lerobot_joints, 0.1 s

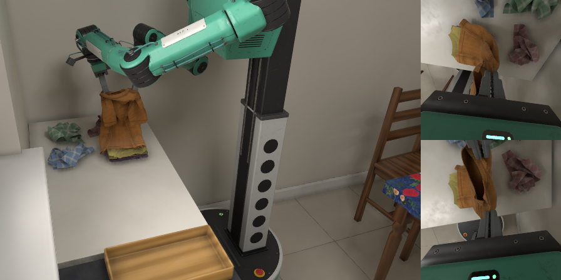R joints -9 21 -20 140 11 -112 31, 345 -214 1021, 20 -1 -98, -1 -100 1, 2. L joints 59 -14 -81 66 68 -95 77, 461 -220 1020, -21 2 -98, 0 -100 -2, 3. Torso joints 860. Base. Camera 680 1265 1633, -36 -79 -49, -92 38 7
{"right_j1.pos": -9.2, "right_j2.pos": 21.0, "right_j3.pos": -19.7, "right_j4.pos": 139.8, "right_j5.pos": 11.4, "right_j6.pos": -112.4, "right_j7.pos": 30.9, "right_grip.pos": 2, "left_j1.pos": 59.3, "left_j2.pos": -13.9, "left_j3.pos": -81.3, "left_j4.pos": 65.7, "left_j5.pos": 67.8, "left_j6.pos": -95.0, "left_j7.pos": 77.4, "left_grip.pos": 3, "t1.pos": 859.8, "forward.pos": 0.0, "left.pos": 0.0, "turn_left.pos": 0.0}

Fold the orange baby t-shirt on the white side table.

{"right_j1.pos": -9.2, "right_j2.pos": 20.9, "right_j3.pos": -19.7, "right_j4.pos": 139.9, "right_j5.pos": 11.4, "right_j6.pos": -112.4, "right_j7.pos": 30.9, "right_grip.pos": 2, "left_j1.pos": 59.3, "left_j2.pos": -13.8, "left_j3.pos": -81.4, "left_j4.pos": 65.9, "left_j5.pos": 67.8, "left_j6.pos": -95.0, "left_j7.pos": 77.4, "left_grip.pos": 2, "t1.pos": 859.8, "forward.pos": 0.0, "left.pos": -0.1, "turn_left.pos": 0.0}
